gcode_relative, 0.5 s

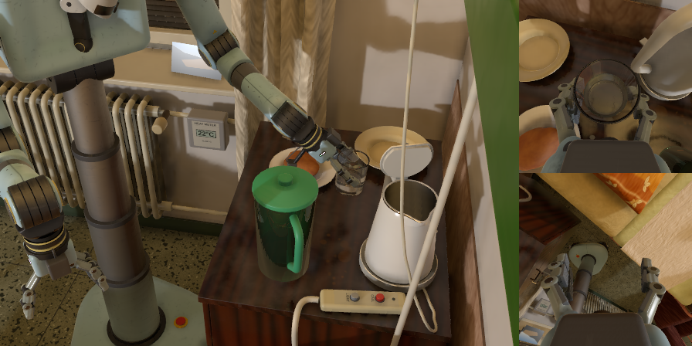R 515 -241 243, 0 0 -100, 0 -100 0, 104. L 422 510 120, 41 59 -69, 83 -56 2, 77. Camera 1264 -321 1075, -65 42 -64, 55 83 -1

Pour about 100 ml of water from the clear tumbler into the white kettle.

T1 G91 G1 X0.0 Y-0.1 Z0.0
T2 G91 G1 X33.5 Y-38.5 Z99.6 A-4.7 B0.1 C7.4 S62.2
